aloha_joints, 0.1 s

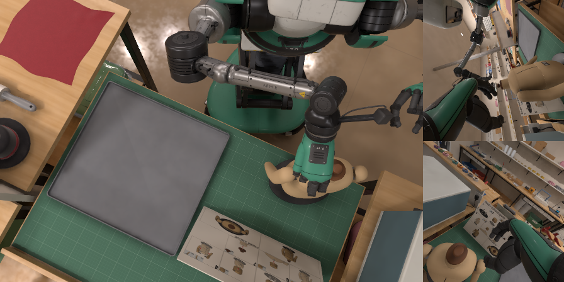R joints 137 21 -83 81 86 -92 71, 548 2 408, 6 15 -99, 99 -13 4, 40, tips 15 19 124, 24 74 125, 6 74 125, -10 40 66, -22 39 60. L joints 150 121 -107 138 135 -46 -101, 410 258 334, 92 -26 -28, 18 95 -26, 46, tips 15 -17 125, 24 -77 126, 6 -78 125, -10 -40 66, -21 -39 60. Torso joints 180. Base. Camera 642 -234 1187, -20 0 -98, -3 100 0
[2.610, 2.108, -1.867, 2.415, 2.362, -0.805, -1.765, 0.48, 0.015, -0.017, 0.125, 0.024, -0.077, 0.126, 0.006, -0.078, 0.125, -0.010, -0.040, 0.066, -0.021, -0.039, 0.060, 2.392, 0.358, -1.453, 1.414, 1.493, -1.609, 1.244, 0.42, 0.015, 0.019, 0.124, 0.024, 0.074, 0.125, 0.006, 0.074, 0.125, -0.010, 0.040, 0.066, -0.022, 0.039, 0.060, 0.180, 0.000, 0.000, 0.000]

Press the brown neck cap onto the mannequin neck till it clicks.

[2.609, 2.108, -1.866, 2.415, 2.361, -0.805, -1.765, 0.48, 0.015, -0.017, 0.125, 0.024, -0.077, 0.126, 0.006, -0.077, 0.125, -0.010, -0.040, 0.065, -0.021, -0.040, 0.059, 2.382, 0.469, -1.428, 1.421, 1.491, -1.624, 1.138, 0.43, 0.015, 0.019, 0.124, 0.024, 0.074, 0.125, 0.006, 0.074, 0.125, -0.010, 0.041, 0.065, -0.021, 0.039, 0.060, 0.180, 0.000, 0.000, 0.000]
